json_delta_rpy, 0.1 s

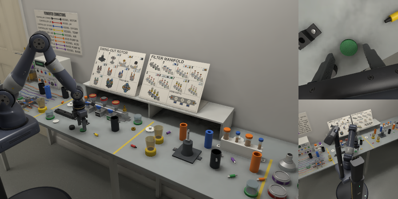R 330 -264 36, 0 0 -100, -35 -94 0, 62. Base. Camera -586 -1347 853, 76 49 -43, 54 -84 -1

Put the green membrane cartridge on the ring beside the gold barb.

{"arm": {"position": {"x": 0.6, "y": 0.0, "z": -4.8}}}
